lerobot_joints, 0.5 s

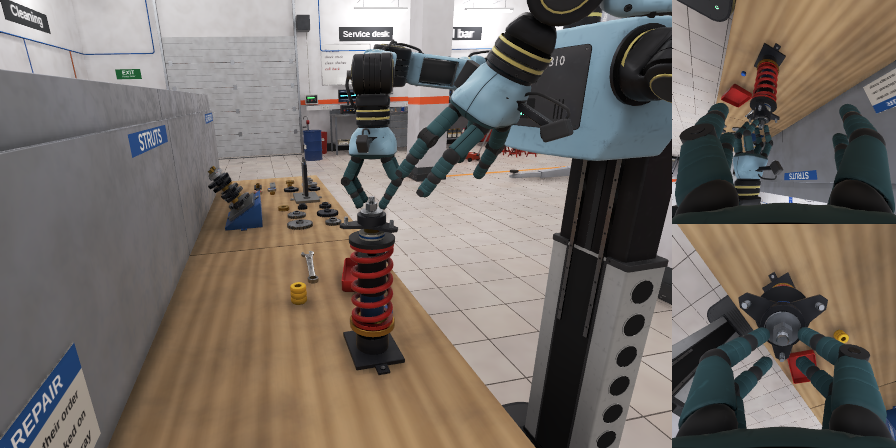R joints 99 10 -100 81 100 -83 99, 478 19 1080, 0 0 -100, 87 -49 0, 28, tips 19 -22 131, 19 22 131, -19 22 131, -19 -22 131. L joints 132 80 -123 120 -68 64 67, 448 235 1171, 26 -46 -85, 86 50 0, 112, tips 19 66 131, 19 -66 131, -19 -66 131, -19 66 131. Torso joints 808. Base. Camera 696 687 1264, -20 -93 -31, -97 22 -3
{"right_j1.pos": 99.1, "right_j2.pos": 9.8, "right_j3.pos": -100.3, "right_j4.pos": 80.7, "right_j5.pos": 100.0, "right_j6.pos": -82.9, "right_j7.pos": 99.1, "right_grip.pos": 25, "right_thumb_x.pos": 18.9, "right_thumb_y.pos": -22.2, "right_thumb_z.pos": 130.6, "right_index_x.pos": 18.6, "right_index_y.pos": 22.3, "right_index_z.pos": 131.0, "right_middle_x.pos": -18.6, "right_middle_y.pos": 21.6, "right_middle_z.pos": 131.2, "right_ring_x.pos": -18.6, "right_ring_y.pos": -21.6, "right_ring_z.pos": 131.1, "left_j1.pos": 132.4, "left_j2.pos": 80.1, "left_j3.pos": -123.2, "left_j4.pos": 120.5, "left_j5.pos": -67.6, "left_j6.pos": 64.4, "left_j7.pos": 66.5, "left_grip.pos": 100, "left_thumb_x.pos": 18.6, "left_thumb_y.pos": 66.1, "left_thumb_z.pos": 131.0, "left_index_x.pos": 18.6, "left_index_y.pos": -66.1, "left_index_z.pos": 131.0, "left_middle_x.pos": -18.6, "left_middle_y.pos": -66.1, "left_middle_z.pos": 131.0, "left_ring_x.pos": -18.6, "left_ring_y.pos": 66.1, "left_ring_z.pos": 131.0, "t1.pos": 807.9, "forward.pos": 0.0, "left.pos": 0.0, "turn_left.pos": 0.0}

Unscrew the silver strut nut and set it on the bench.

{"right_j1.pos": 101.0, "right_j2.pos": 7.0, "right_j3.pos": -102.3, "right_j4.pos": 80.3, "right_j5.pos": 102.7, "right_j6.pos": -81.2, "right_j7.pos": 160.7, "right_grip.pos": 24, "right_thumb_x.pos": 18.9, "right_thumb_y.pos": -20.2, "right_thumb_z.pos": 131.1, "right_index_x.pos": 18.6, "right_index_y.pos": 19.9, "right_index_z.pos": 131.0, "right_middle_x.pos": -18.6, "right_middle_y.pos": 19.2, "right_middle_z.pos": 131.2, "right_ring_x.pos": -18.6, "right_ring_y.pos": -19.2, "right_ring_z.pos": 131.1, "left_j1.pos": 132.4, "left_j2.pos": 80.1, "left_j3.pos": -123.1, "left_j4.pos": 120.5, "left_j5.pos": -67.6, "left_j6.pos": 64.4, "left_j7.pos": 66.5, "left_grip.pos": 100, "left_thumb_x.pos": 18.6, "left_thumb_y.pos": 66.1, "left_thumb_z.pos": 131.0, "left_index_x.pos": 18.6, "left_index_y.pos": -66.1, "left_index_z.pos": 131.0, "left_middle_x.pos": -18.6, "left_middle_y.pos": -66.1, "left_middle_z.pos": 131.0, "left_ring_x.pos": -18.6, "left_ring_y.pos": 66.1, "left_ring_z.pos": 131.0, "t1.pos": 807.9, "forward.pos": 0.0, "left.pos": 0.0, "turn_left.pos": 0.0}
